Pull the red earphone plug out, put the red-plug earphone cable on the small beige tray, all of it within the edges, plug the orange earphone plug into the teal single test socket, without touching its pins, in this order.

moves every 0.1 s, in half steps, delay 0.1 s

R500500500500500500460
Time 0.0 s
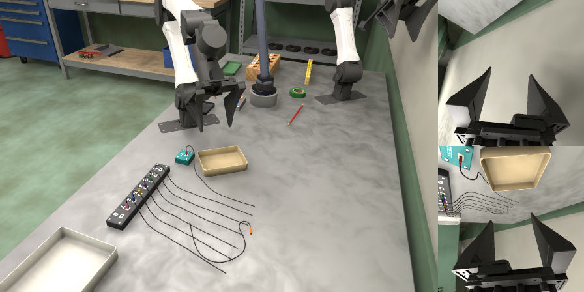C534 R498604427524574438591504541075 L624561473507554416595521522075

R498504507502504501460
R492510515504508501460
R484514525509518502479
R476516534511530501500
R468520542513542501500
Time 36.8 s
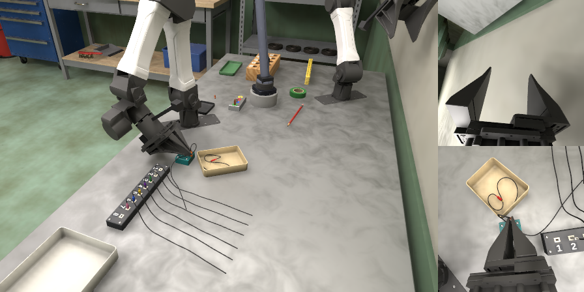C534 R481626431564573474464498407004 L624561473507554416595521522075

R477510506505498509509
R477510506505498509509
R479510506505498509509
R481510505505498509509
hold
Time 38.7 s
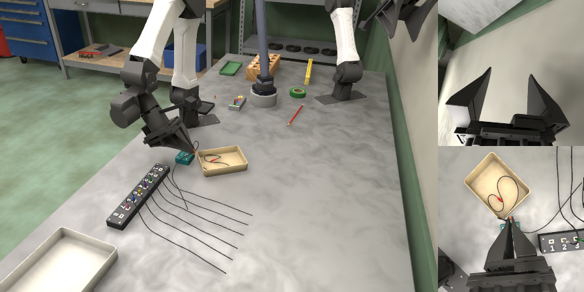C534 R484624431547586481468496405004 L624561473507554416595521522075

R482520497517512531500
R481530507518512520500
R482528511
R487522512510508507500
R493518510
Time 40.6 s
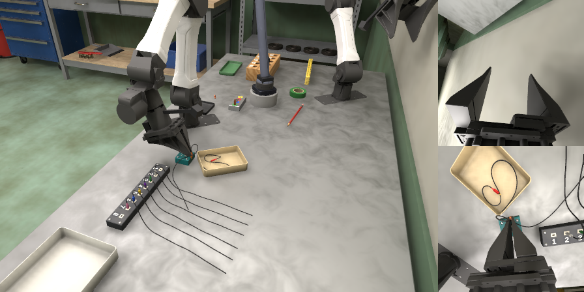C534 R481627432536592486464500407004 L624561473507554416595521522075

hold
hold
hold
hold
R480506503
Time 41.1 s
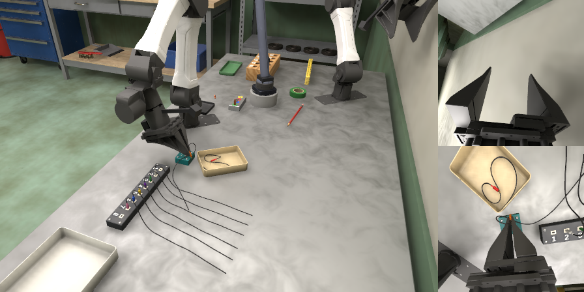C534 R479627432535593487464500407004 L624561473507554416595521522075

hold
hold
hold
hold
R495494495502500506490
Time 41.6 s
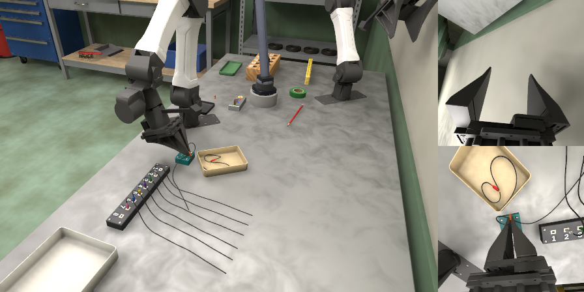C534 R479627432534593487464500407004 L624561473507554416595521522075

R505482488499500502500
R510468485
R512456482499498504500
R508448485496490507500
R507448494494480510500
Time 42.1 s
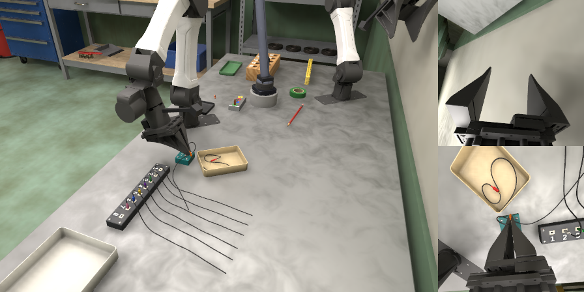C534 R480625432534593487465500406003 L624561473507554416595521522075

R503462503495468512500
R504478513498456515500
R503490520497446518500
R503498520495438520500
R501502518494434522500
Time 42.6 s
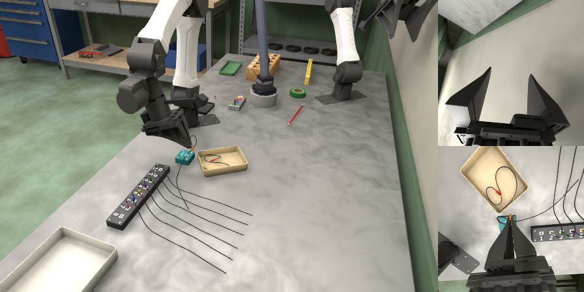C534 R482619431531594488480494402003 L624561473507554416595521522075

R497502518494432522500
R494500516494432522500
R491498513492432523500
R489498513494430522500
R489498513494430522500
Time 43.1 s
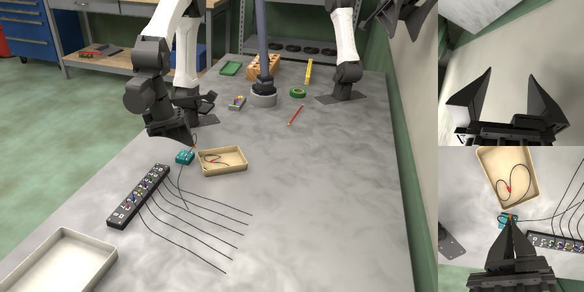C534 R483619433525597493510490401003 L624561473507554416595521522075

R487498512494430522500
R484498511495430520500
R482496509495430520500
R481496507495430520500
R481496505495430520500
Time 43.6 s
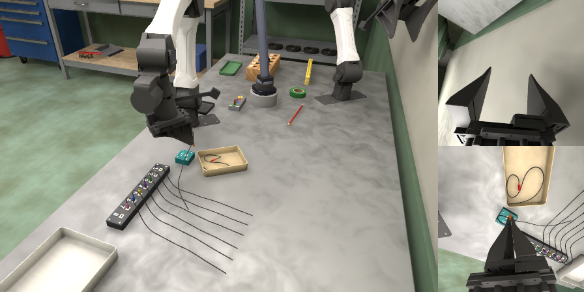C534 R482619434516599497547489412003 L624561473507554416595521522075

R480494503498428521500
R478494502498428521500
R477492500500430521500
R477492500500430521500
R477492498499432519500
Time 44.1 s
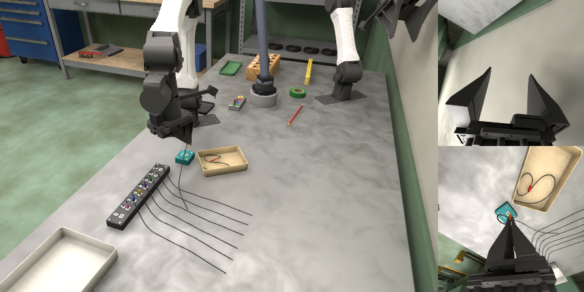C534 R480619434507600498575493434003 L624561473507554416595521522075

R478496489497436519500
R479502483495444518500
R481512491497454513500
R485518500501466510500
R488518501
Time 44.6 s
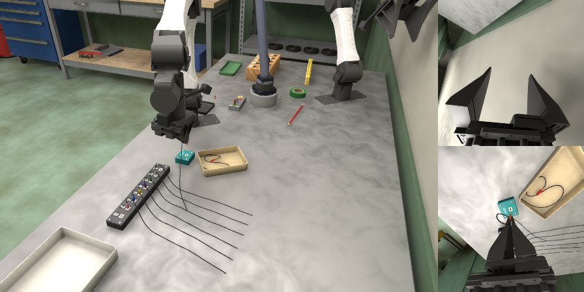C534 R478618434500600498590499457003 L624561473507554416595521522075

R492516502502486506500
hold
hold
R497512503
R499512502
